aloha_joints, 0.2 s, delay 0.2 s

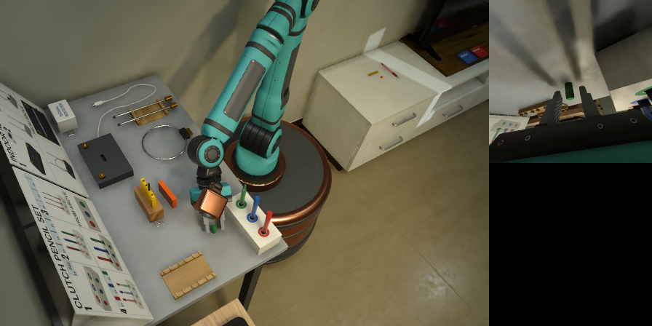R joints -31 -10 132 47 39 -80, 462 361 25, 14 61 -78, -98 21 -1, 34. Camera 827 902 1152, -39 -49 -78, -86 49 12
[-0.543, -0.172, 2.304, 0.817, 0.673, -1.391, 0.31]

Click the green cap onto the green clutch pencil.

[-0.543, -0.170, 2.302, 0.817, 0.673, -1.390, 0.01]
